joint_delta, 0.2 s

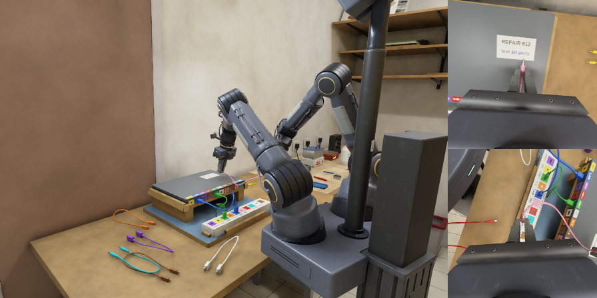R joints -74 49 -69 117 -117 -62 20, 360 7 180, -4 45 -89, 75 60 27, 9. L joints -13 55 11 67 -43 59 53, 631 68 158, 25 6 -97, 25 -97 0, 9. Torso joints 585. Base. Camera -485 773 543, 82 -53 -21, -54 -84 2

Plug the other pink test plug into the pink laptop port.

R531562550439569441679491 L499499500500500501501491 T499 B500500500
